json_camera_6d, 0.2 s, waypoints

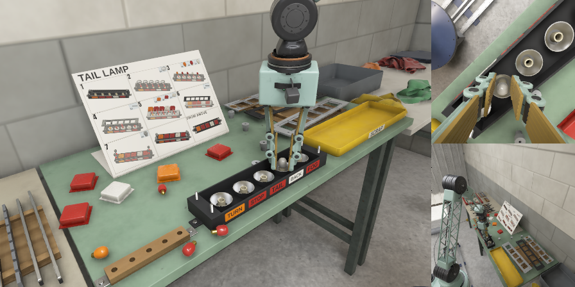R 170 40 745, 6 86 51, -97 -7 23, 29. Base. Camera 444, -5 -88 -46
{"arm": {"position": [0.170, 0.040, 0.745], "rotation": [-0.228, 0.514, -0.827, -0.972, -0.065, 0.228], "gripper": 0.029}, "base": [0.000, 0.000, 0.000]}

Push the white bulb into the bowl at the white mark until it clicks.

{"arm": {"position": [0.172, 0.036, 0.753], "rotation": [-0.231, 0.478, -0.847, -0.972, -0.069, 0.226], "gripper": 0.035}, "base": [0.000, 0.000, 0.000]}
